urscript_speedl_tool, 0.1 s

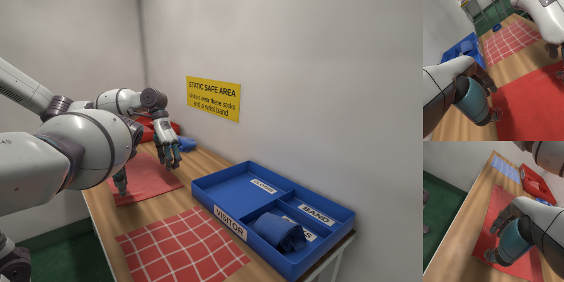R -302 421 666, 0 100 0, -46 0 89, 39, tips 21 28 153, 30 87 155, 6 88 155. L -170 395 789, -1 100 -1, -62 0 78, 38, tips 21 -29 153, 30 -87 154, 6 -87 154. Base. Camera 477, 0 36 93, 100 -1 0

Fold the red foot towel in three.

speedl(in_tool([0.002, -0.005, 0.008, 0.00, -0.01, -0.09]), a=5) # right
rq_move(172) # right
set_thumb([0.000, 0.000, 0.000]) # right
set_index([0.000, 0.000, 0.000]) # right
set_middle([0.000, 0.000, 0.000]) # right
speedl(in_tool([-0.021, -0.097, 0.080, 0.02, -0.04, 0.19]), a=5) # left
rq_move(174) # left
set_thumb([0.000, 0.000, 0.000]) # left
set_index([0.000, 0.000, 0.000]) # left
set_middle([0.000, 0.000, 0.000]) # left
set_base([0.000, 0.000, 0.00])
